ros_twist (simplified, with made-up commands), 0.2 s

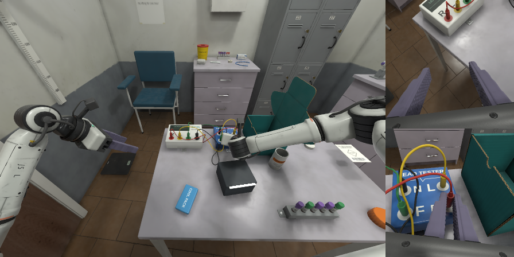R 584 -370 69, 68 -47 -57, -57 -82 -1, 12. L 574 121 164, 34 -48 -81, -82 -57 0, 70. Base. Camera 148 -20 558, 74 -20 -64, -26 -96 0

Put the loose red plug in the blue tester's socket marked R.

right_twist: {linear: {x: 0.000, y: 0.000, z: 0.035}, angular: {x: 0.00, y: 0.00, z: 0.00}}
right_gripper: {position: 0.000}
left_twist: {linear: {x: 0.000, y: 0.000, z: 0.000}, angular: {x: 0.00, y: 0.00, z: 0.00}}
left_gripper: {position: 0.070}
cmd_vel: {linear: {x: 0.000, y: 0.000}, angular: {z: 0.00}}
